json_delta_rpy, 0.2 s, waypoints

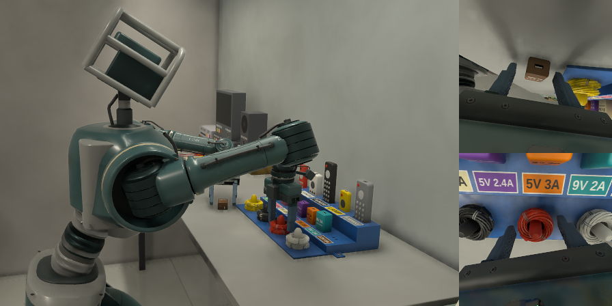R 454 -6 28, 1 0 -100, 24 -97 0, 72. L 370 263 17, -23 -66 -71, 94 -33 0, 64. Base. Camera -89 -1106 463, 32 93 -19, 94 -33 2

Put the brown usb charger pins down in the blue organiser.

{"left": {"position": {"x": -0.1, "y": -1.2, "z": -4.0}, "rotation": {"roll": 0.0, "pitch": -0.1, "yaw": 0.1}}, "base": {"forward": -0.1, "left": 0.2, "turn_left": 0.0}}
